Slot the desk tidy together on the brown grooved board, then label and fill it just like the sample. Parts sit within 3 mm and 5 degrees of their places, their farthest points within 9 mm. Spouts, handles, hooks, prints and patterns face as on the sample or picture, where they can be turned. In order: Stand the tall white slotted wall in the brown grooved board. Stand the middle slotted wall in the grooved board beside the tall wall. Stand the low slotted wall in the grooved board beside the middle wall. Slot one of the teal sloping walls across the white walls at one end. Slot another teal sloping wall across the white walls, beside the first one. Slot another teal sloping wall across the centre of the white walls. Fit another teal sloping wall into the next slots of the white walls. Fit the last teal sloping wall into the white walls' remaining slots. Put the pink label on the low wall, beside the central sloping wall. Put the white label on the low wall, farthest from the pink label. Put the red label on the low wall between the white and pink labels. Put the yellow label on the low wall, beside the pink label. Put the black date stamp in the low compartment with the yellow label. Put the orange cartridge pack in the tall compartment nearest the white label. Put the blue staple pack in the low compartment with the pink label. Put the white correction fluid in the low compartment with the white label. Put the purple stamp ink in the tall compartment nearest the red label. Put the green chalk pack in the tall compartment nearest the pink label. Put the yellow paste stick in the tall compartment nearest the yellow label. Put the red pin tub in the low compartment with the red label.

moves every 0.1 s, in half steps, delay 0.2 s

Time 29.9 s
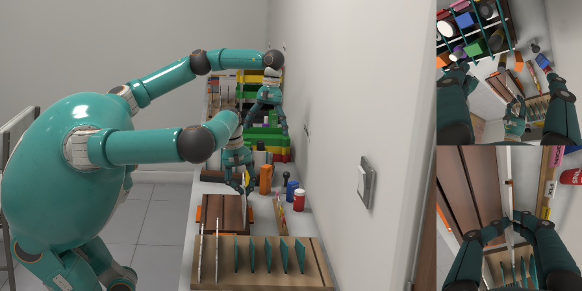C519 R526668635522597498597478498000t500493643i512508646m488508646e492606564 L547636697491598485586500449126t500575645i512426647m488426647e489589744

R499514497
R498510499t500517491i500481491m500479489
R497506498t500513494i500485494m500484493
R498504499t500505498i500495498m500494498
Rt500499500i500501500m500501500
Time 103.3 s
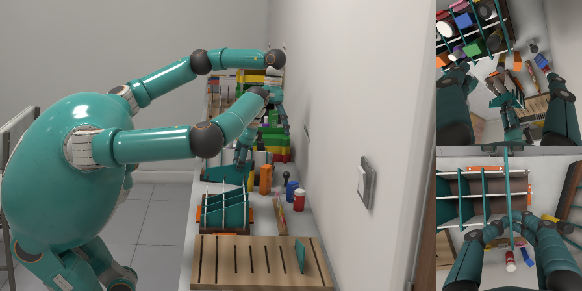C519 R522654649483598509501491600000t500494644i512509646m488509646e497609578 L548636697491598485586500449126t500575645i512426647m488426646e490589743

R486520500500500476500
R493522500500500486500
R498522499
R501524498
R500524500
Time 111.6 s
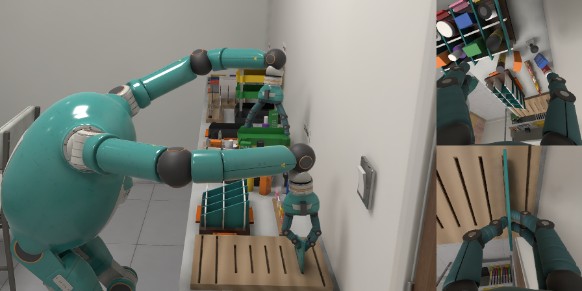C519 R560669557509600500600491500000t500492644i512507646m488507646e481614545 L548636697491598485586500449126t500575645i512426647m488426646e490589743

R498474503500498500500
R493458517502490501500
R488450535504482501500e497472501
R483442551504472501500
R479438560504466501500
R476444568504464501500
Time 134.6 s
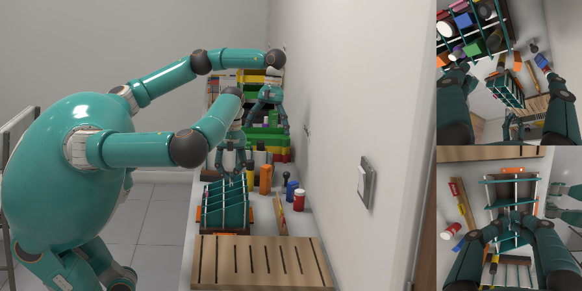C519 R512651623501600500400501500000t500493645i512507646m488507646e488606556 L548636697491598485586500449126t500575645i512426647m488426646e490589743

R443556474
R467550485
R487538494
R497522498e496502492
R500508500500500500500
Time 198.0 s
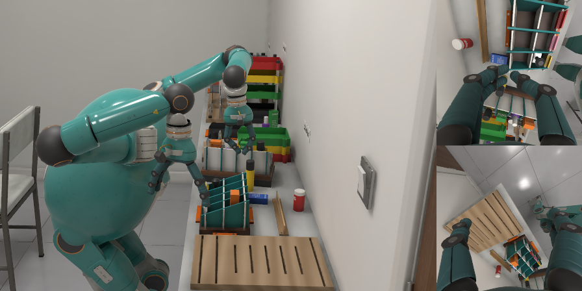C519 R482633549500600500413500550126t500425645i512574646m488574646e413601542 L525641656512599501401512499001t500509645i512492647m488490647e521582730

Lt500497499i500503499m500503499
L500492500t500494497i500506498m500505498
L502480501500498500500t500491496i500508497m500507497
L506482502503490499500t500496497i500503498m500502498
L511498502504480501500t500511501i500488501m500488501
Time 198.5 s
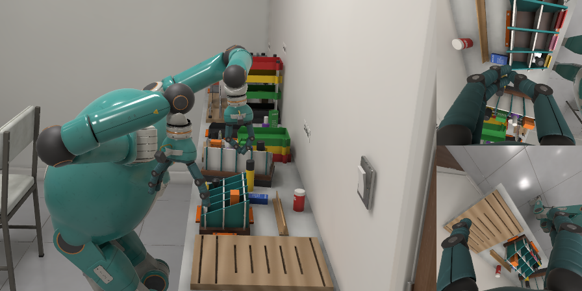C519 R482633549500600500413500550126t500425645i512574646m488574646e413601542 L525640656512599501401512499000t500504644i512497646m488495646e521582730

L513518502508472503500t500519501i500481500m500477501
L518530502508466503500t500524501i500475500m500479501
L519534503508464503500t500520500i500480500m500482500
L521534505509464504500t500512500
L521534505509464504500
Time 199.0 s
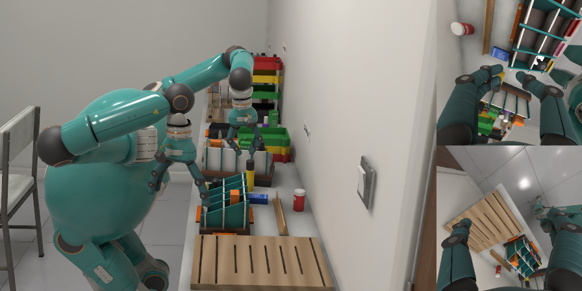C519 R482633549500600500413500550126t500425645i512574646m488574646e413601542 L529644657508599510404511473034t500526645i512475646m488475647e522583725

L519536503508464503500i500498500
L519536503507464504500e505514482
L519534503506464506500
L521532505506464506500
L520534506507464507500
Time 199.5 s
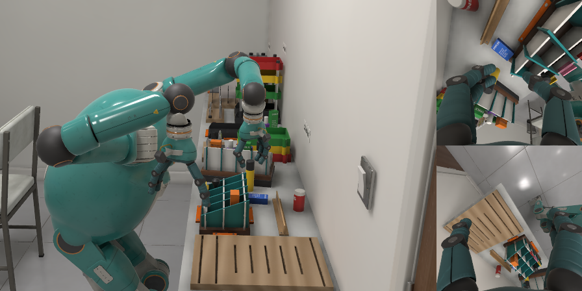C519 R482633549500600500413500550126t500425645i512574646m488574646e413601542 L534653658500598519416510446045t500531645i512470646m488469646e523587721

L520536506507464507500
L521536505506464506500
L519536503504464508500
L521534505504464508500
L520534506504464508500
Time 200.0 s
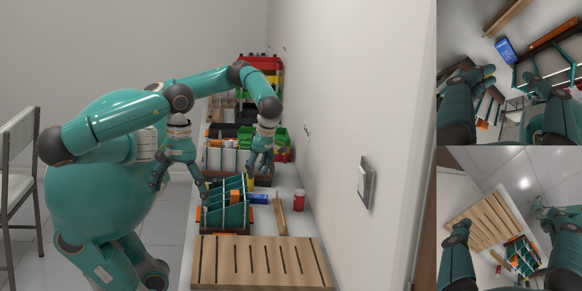C519 R482633549500600500413500550126t500425645i512574646m488574646e413601542 L539662660486597522439509421045t500531645i512470646m488469646e526593718

L520534506503464507500
L520536506502464508500
L520534506502464508500
L520532506502468508500
L517528504500472507500
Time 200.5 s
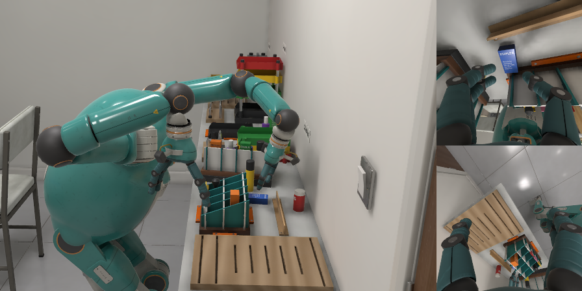C519 R482633549500600500413500550126t500425645i512574646m488574646e413601542 L544672661472594518469508405045t500531645i512470646m488469646e528602716

L512520503499478504500
L508514503501486503500
L504506501499492502500
Le499496502
L500500500500500500500
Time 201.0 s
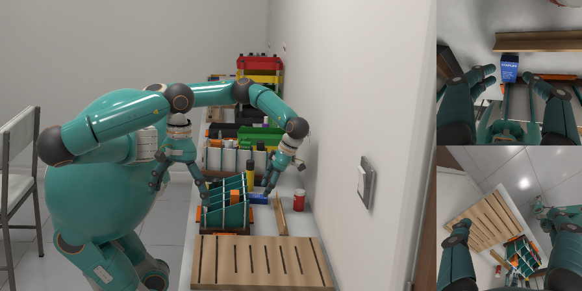C519 R482633549500600500413500550126t500425645i512574646m488574646e413601542 L547677662463592511489508401045t500531645i512470646m488469646e529609717

hold
hold
L499508502
L493518503
L489524505
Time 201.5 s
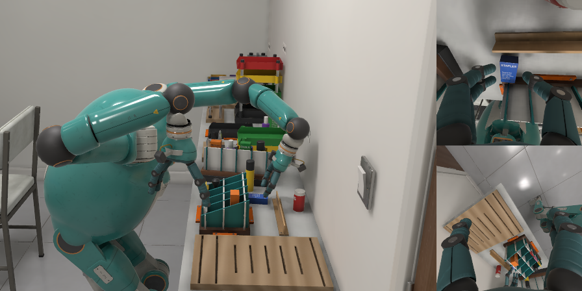C519 R482633549500600500413500550126t500425645i512574646m488574646e413601542 L547678662463592511489508401045t500531645i512470646m488469646e529608717

L491526503
L491524503
L491522503
L494516501
hold
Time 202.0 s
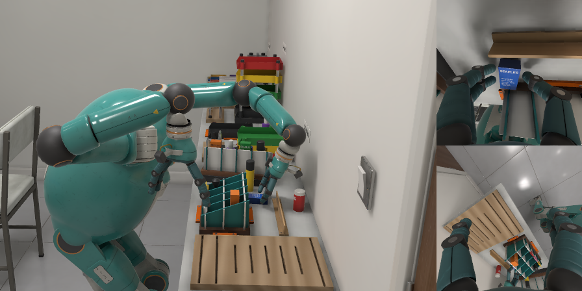C519 R482633549500600500413500550126t500425645i512574646m488574646e413601542 L545685663464592511489508401045t500531645i512470646m488469646e530611719

hold
Lt500495500i500505500m500505500
hold
hold
Lt500495500i500505500m500505500
Lt500495500i500505500m500504500
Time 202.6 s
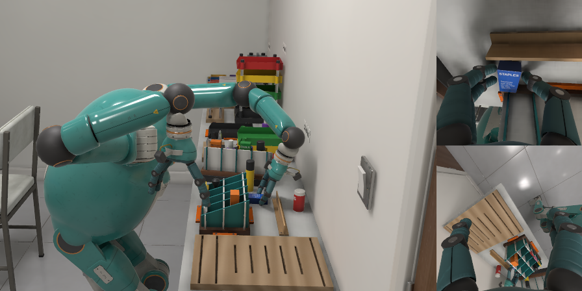C519 R482633549500600500413500550126t500425645i512574646m488574646e413601542 L544685663463592511489508401037t500528645i512473646m488473646e530612719

Lt500498500m500505500
Lt500497499i500502499m500502499
Lt500493498i500505499m500505499
Lt500488496i500508498m500508498
Lt500488496i500508498m500508498
L500496500t500487496i500509497m500509497
L500484500
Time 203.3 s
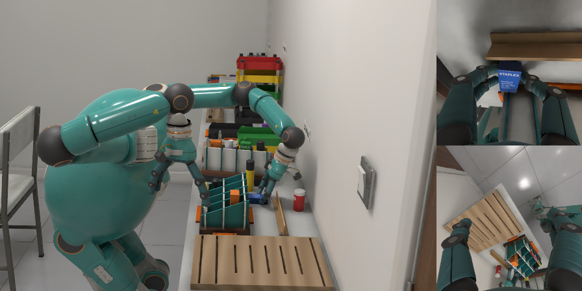C519 R482633549500600500413500550126t500425645i512574646m488574646e413601542 L544685663463592511489508401031t500525645i512476647m488476646e530612719

L501472503499498497500
L501472506498490489500m500509498
L503476507498482482500
L505480511500476476500
L506486513501474474500
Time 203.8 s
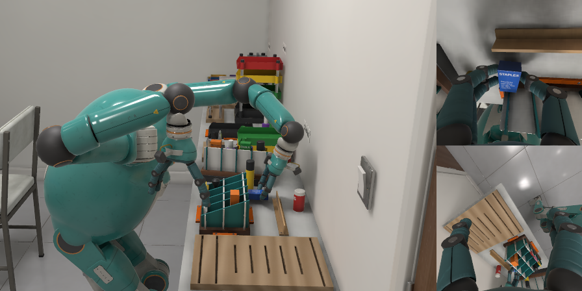C519 R482633549500600500413500550126t500425645i512574646m488574646e413601542 L545680663468594508495507400031t500524645i512476646m488476646e530606724

L504490512502474472500e488454525
L505492511502474472500e486454517
L503492509505474472500
L505492511506474473500
L504496512508474474500
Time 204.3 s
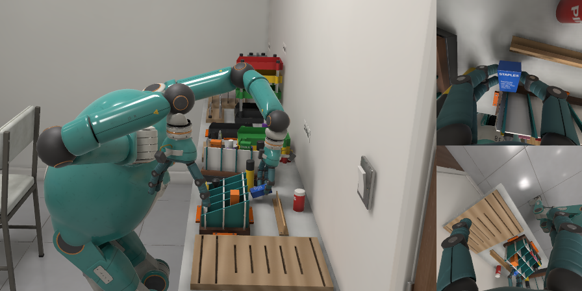C519 R482633549500600500413500550126t500425645i512574646m488574646e413602542 L547677667492600505521506402031t500524645i512476646m488476646e526594730

L505494511508474474500
L503494509511476473500
L503494509511476473500
L506496509512474475500
L506496509514474476500
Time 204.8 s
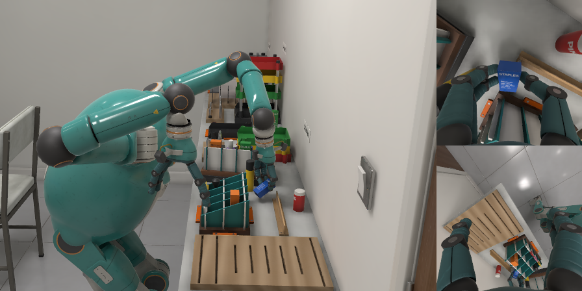C519 R482633549500600500413500550126t500425645i512574646m488574646e413602542 L548676670516598514545506411031t500524645i512476646m488476646e523585726

L506496509516474477500
L505496511516474477500
L506496509517474478500
L506496509519474479500
L506496509519476479500
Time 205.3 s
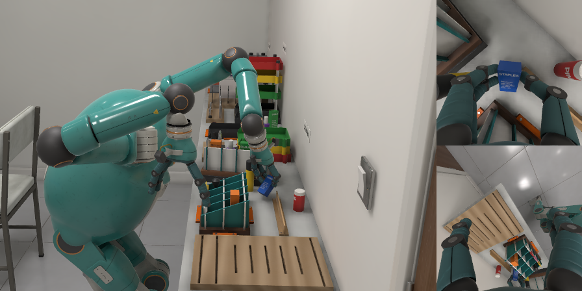C519 R482633549500600500413500550126t500425645i512574646m488574646e413602542 L550674673532589533566504425031t500524645i512476646m488476646e519581714

L506496509521476480500
L506496509522474481500
L507496507522476481500
L509498508523476484500
L509498508524476485500
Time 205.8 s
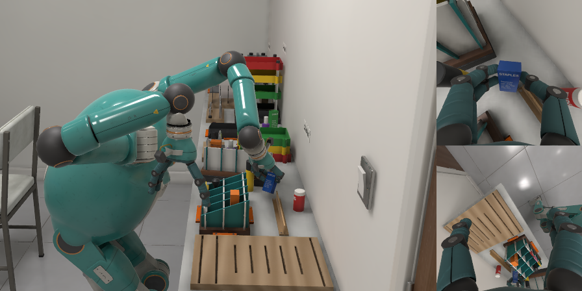C519 R482633549500600500413500550126t500425645i512574646m488574646e413602542 L552673675537576554581503442031t500524645i512476646m488476646e517583702

L508498510526476486500
L508498510526476486500
L509500508525476488500
L511502509526476491500
L509502508524478492500
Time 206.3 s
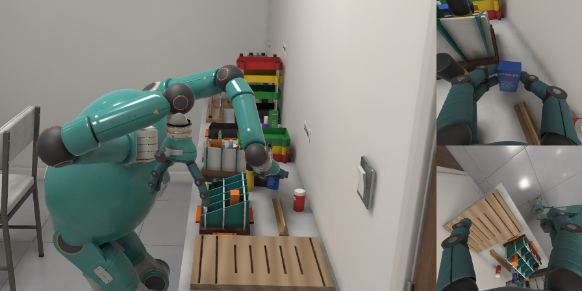C519 R482633549500600500413500550126t500425645i512574646m488574646e413602542 L555671679530553579593501464031t500524645i512476646m488476646e515596686

L507506507519484493500
L504514505511490495500
L501518503506496499500
hold
hold
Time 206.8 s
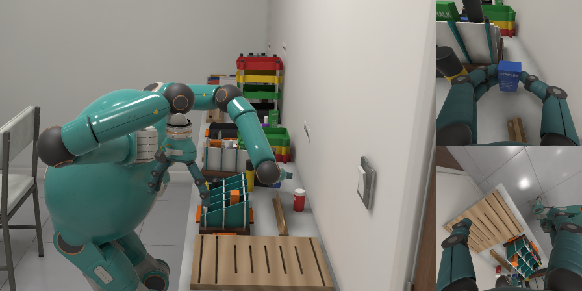C519 R482633549500600500413500550126t500425645i512574646m488574646e413602542 L556673681519538591598500480031t500524645i512476646m488476646e514609680

hold
hold
L500502500
L500506500497500501500
L500508500
L500506500497500501500
